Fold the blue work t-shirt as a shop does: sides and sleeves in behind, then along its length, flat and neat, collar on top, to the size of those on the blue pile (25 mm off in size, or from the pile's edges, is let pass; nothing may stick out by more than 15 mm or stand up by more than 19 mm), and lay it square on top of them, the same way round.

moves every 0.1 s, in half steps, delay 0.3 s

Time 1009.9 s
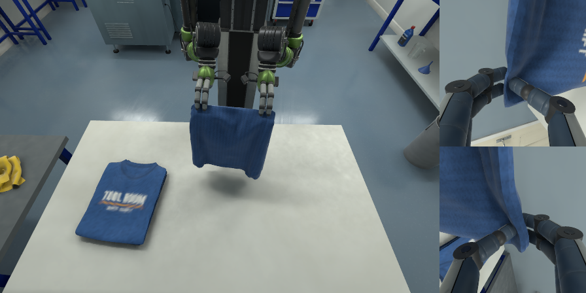C555 R484624376490537408496407463003t500497643i512516647m488518646e468636489 L535624371490537408504593537001t500504642i512487647m488485645e576636477

hold
hold
hold
hold
hold
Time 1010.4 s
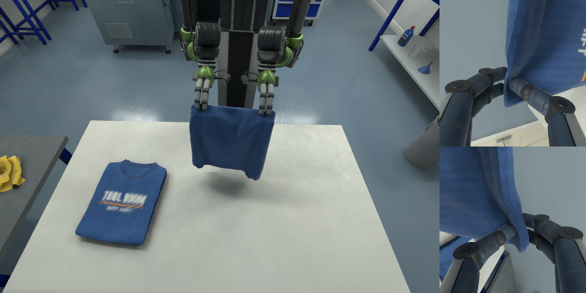C555 R484624376490537408496407463003t500497643i512516647m488518646e468636489 L535624371490537408504593537001t500504642i512487647m488485645e576636477

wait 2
B499499500
B496495500
B490489500
B485482501
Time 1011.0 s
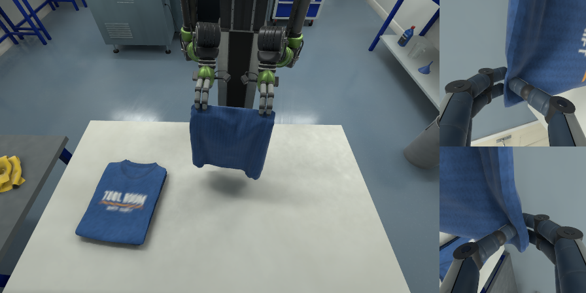C555 R484624376490537408496407463003t500497643i512516647m488518646e468636489 L535624371490537408504593537001t500504642i512487647m488485645e576636477

B479477501
B475471501
B470466500
B466461501
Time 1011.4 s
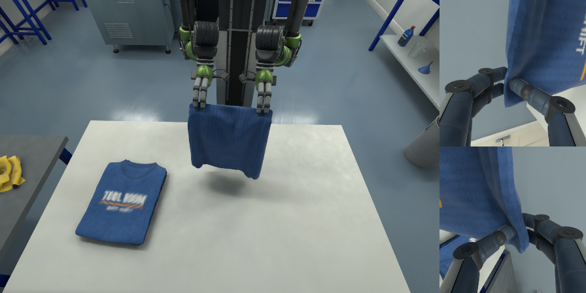C555 R482625379490538408496407463003t500497643i512516647m488518646e464636493 L533625374490538408504593537001t500504642i512487647m488485645e572636481

B462457501
B459453501
B456450501
B453447502
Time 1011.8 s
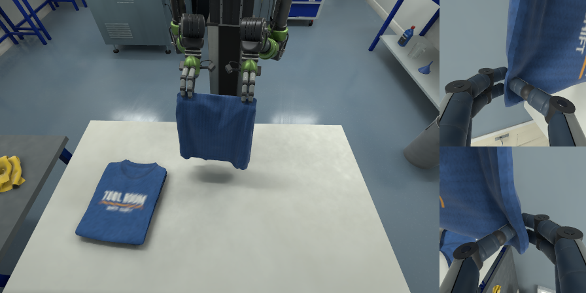C555 R469624393490537408496407463003t500497643i512516647m488518646e452636506 L520624388490537408504593537001t500504642i512487647m488485645e560636494

B452445502
B451443502
B450443501
B449442501
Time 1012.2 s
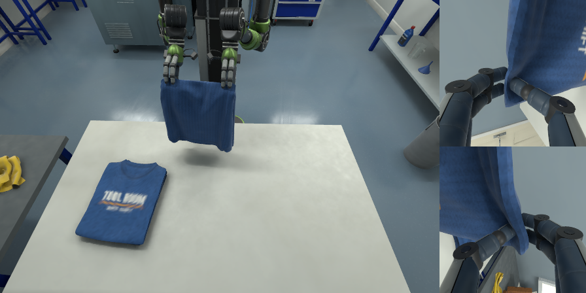C555 R452624413491537408496407463003t500497643i512516647m488518646e434636525 L503624407491537408504593537001t500504642i512487647m488485645e542636514

B450443501
B451444502
B453447502
B455449501
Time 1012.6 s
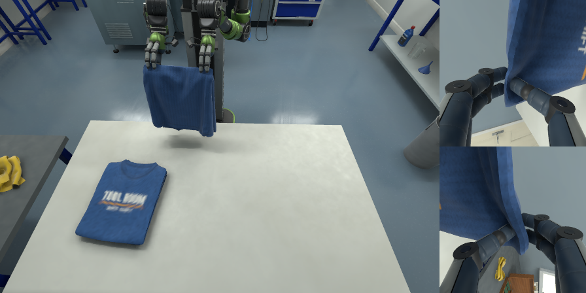C555 R431624435491537408496407463003t500497643i512516647m488518646e413636548 L482624430491537408504593537001t500504642i512487647m488485645e521636537

B458452501
B462456501
B466460501
B469465501
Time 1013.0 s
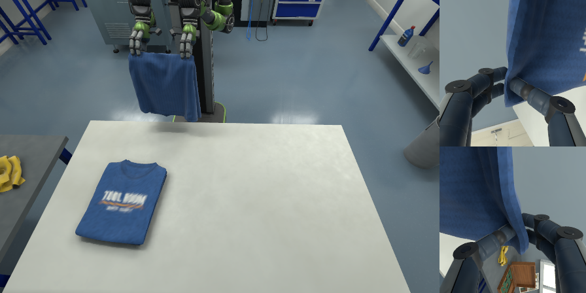C555 R411624457492537408496407463003t500497643i512516647m488518646e393636569 L462624452492537408504593537001t500504642i512487647m488485645e501636559

B473470501
B478476501
B484481500
B489487500
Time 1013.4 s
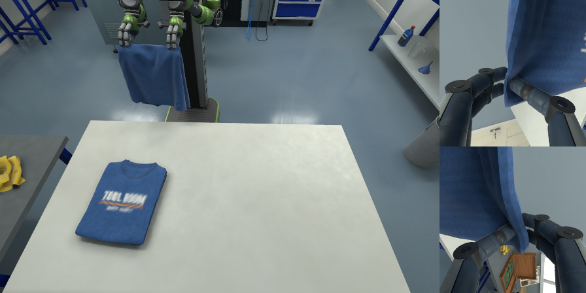C555 R396624473492537408497407463003t500497643i512516647m488518646e377636585 L447624468492537408504593537001t500504642i512487647m488485645e486636575

B494493500
hold
hold
hold
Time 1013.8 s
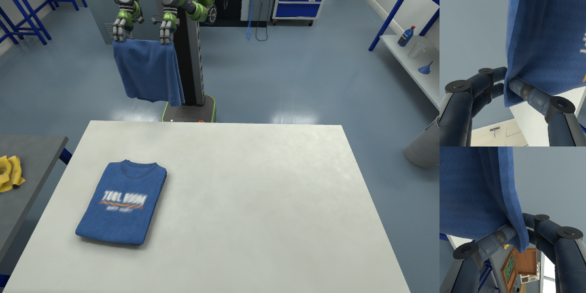C555 R388624481492537407497407463003t500497643i512516647m488518646e370636592 L439624476492537407504593537001t500504642i512487647m488485645e478636583

hold
hold
hold
hold
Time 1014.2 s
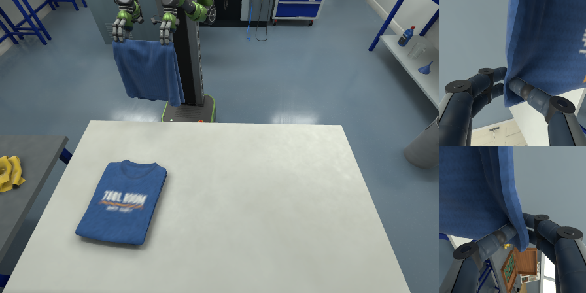C555 R388625480492537408497407463003t500497643i512516647m488518646e369636593 L440625476492537408504593537001t500504642i512487647m488485645e478636583

hold
hold
hold
hold
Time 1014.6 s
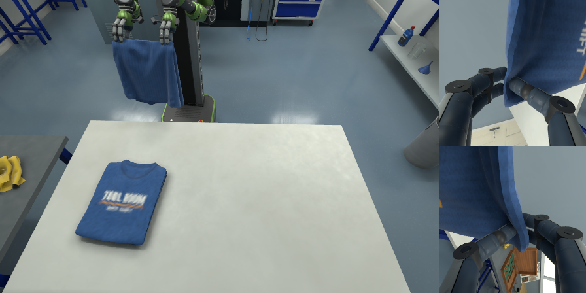C555 R388624481492537408497407463003t500497643i512516647m488518646e369636593 L439624477492537408504593537001t500504642i512487647m488485645e478636583

hold
hold
hold
hold
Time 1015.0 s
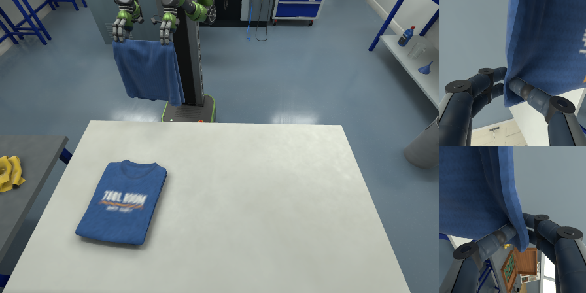C555 R388624481492537408497407463003t500497643i512516647m488518646e369636593 L439624476492537408504593537001t500504642i512487647m488485645e478636583

hold
hold
hold
hold
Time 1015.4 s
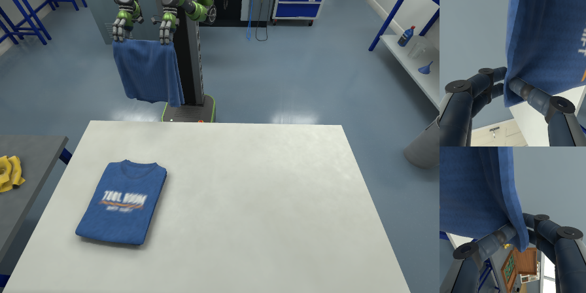C555 R388624481492537408497407463003t500497643i512516647m488518646e369636593 L439624476492537408504593537001t500504642i512487647m488485645e478636583

hold
hold
R501500503 L501500503
R500504504 L500504504
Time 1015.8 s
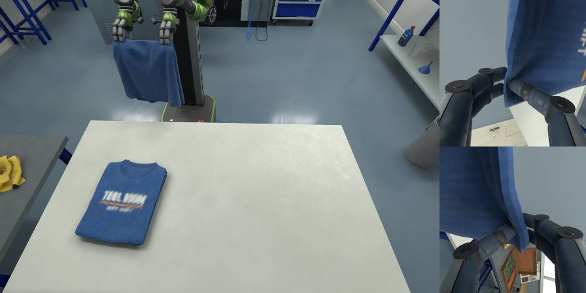C555 R388624481492537408497407463003t500497643i512516647m488518646e369636593 L439624476492537408504593537001t500504642i512487647m488485645e478636583

R500510504503500499500 L500510504503500499500
R499514506504500500500 L499514506504500500500
R499522506 L501522507504500500500
R501528509507500499500 L501528507506500501500
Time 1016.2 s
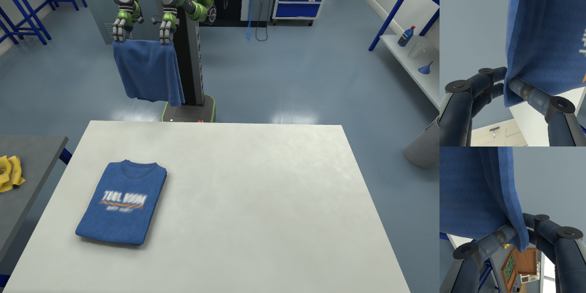C555 R388625481492537408497407463003t500497643i512516647m488518646e369636593 L439625476492537408504593537001t500504642i512487647m488485645e478636584

R501536509509500499500 L501536509509500499500
R502542512512500498500 L501542509511500500500
R501550509512500498500 L500550511512500498500
R501554509513500499500 L502554510513500499500
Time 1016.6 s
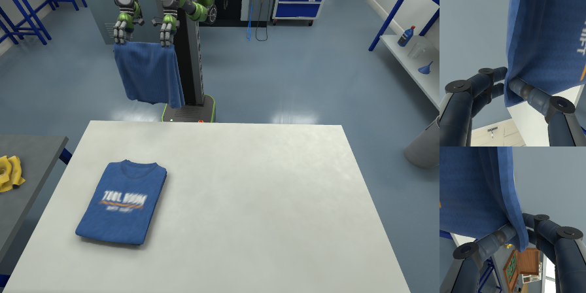C555 R388628481492539408497408461003t500497643i512516647m488518646e369636594 L439628477492540409504592539001t500504642i512487647m488485645e478636585

R501558509513500499500 L502558510513500499500
R501560507513500499500 L501560507513500499500
R500562504516500498500 L500562504516500498500
R501564503516500498500 L500562504516500498500
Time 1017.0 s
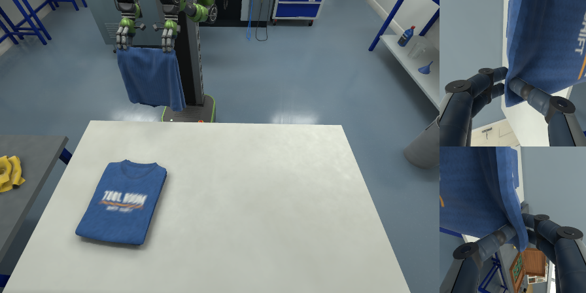C555 R388635483492545411496411455003t500497643i512516647m488518646e368636596 L439635478492545411504589545001t500504642i512487647m488485645e479636586

R499564502516500498500 L501564503518500499500
R499562502516500498500 L499564502518500499500
R499562502518500499500 L500562500518500499500
R500562500518500499500 L500562500516500498500
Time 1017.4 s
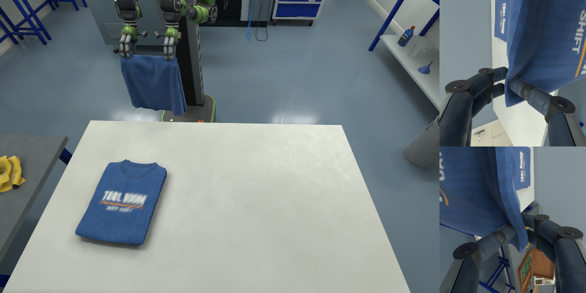C555 R389645483493552415496415448003t500497643i512516647m488518646e368636597 L440645479493552415504585552001t500504642i512487647m488485645e480636587

R500562500519500497500 L500562500516500498500
R501562498519500497500 L500562500518500499500
R500562500518500499500 L501562498518500499500
R499562497518500499500 L501562498519500497500
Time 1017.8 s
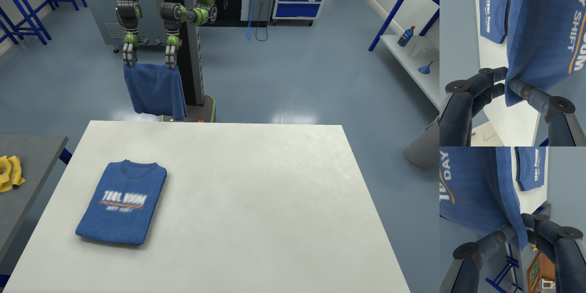C555 R388655483493560420495420441003t500497644i512516647m488518646e369636596 L440655479493560420505580560001t500504642i512487647m488485645e479636586

R500562496518500499500 L500562496519500497500
R499560491519500497500 L499560493519500497500
R498560488519500497500 L499560487518500499500
R498560484519500497500 L498560484520500500500
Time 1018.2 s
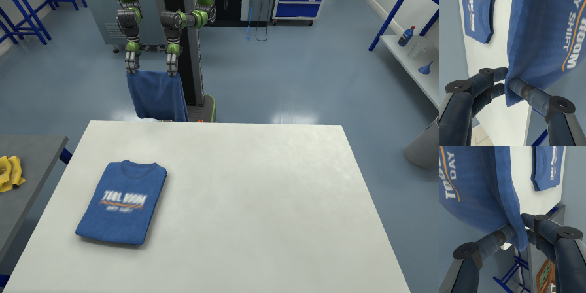C555 R389665483494567426495426433003t500497644i512516647m488518646e369636593 L440665478494567426505574567001t500504642i512487646m488485645e478636583

R497558481518500499500 L498558480520500500500i500515494
R498558480520500500500 L498556480520500498500
R499552478518500499500 L499552478519500497500
R499546478519500497500i500484494 L499546478518500499500
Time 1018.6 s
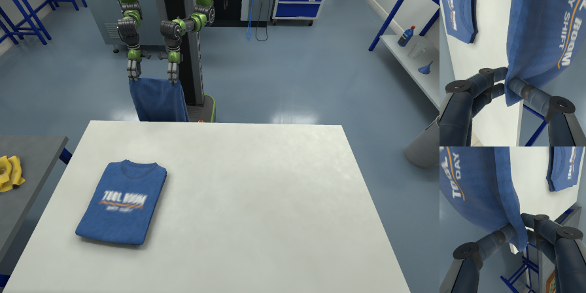C555 R388675481494574433494433426003t500497644i512516647m488518646e370636588 L439675477494574433506567574001t500504642i512487646m488485645e476636579

R499538478516500498500 L499540478516500498500
R498532480514500497500 L498532480513500499500
R497526481512500498500 L499526482512500498500
R497520486509500499500 L499520487509500499500
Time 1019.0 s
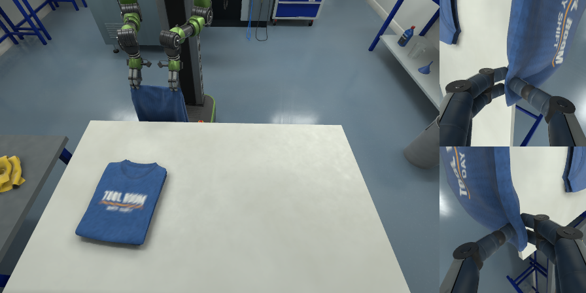C555 R388684478495580441493441420003t500497644i512516647m488518646e372635581 L439684473495581441507559581001t500504642i512487646m488485645e473635572

R498514488506500501500 L500514489
R501508494504500500500 L501508494504500500500
R501504498 L499504497
R500500500
